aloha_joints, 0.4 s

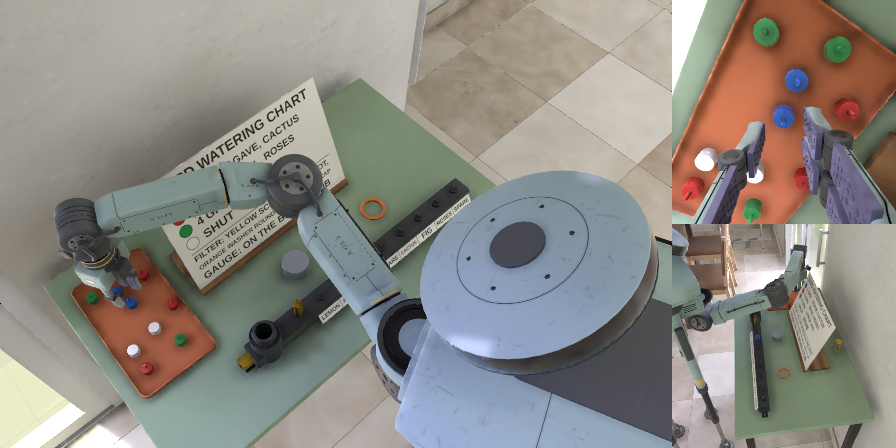R joints 36 108 -91 80 -72 93 39, 803 58 69, 0 0 -100, 10 -100 0, 32. Torso joints 609. Base. Camera 204 367 1160, 22 -48 -85, -91 -41 0
[0.624, 1.885, -1.581, 1.400, -1.257, 1.615, 0.685, 0.27, 0.609, 0.000, 0.000, 0.000]

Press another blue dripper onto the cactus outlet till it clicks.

[0.628, 1.880, -1.584, 1.408, -1.264, 1.605, 0.687, 0.27, 0.609, 0.000, 0.000, 0.000]
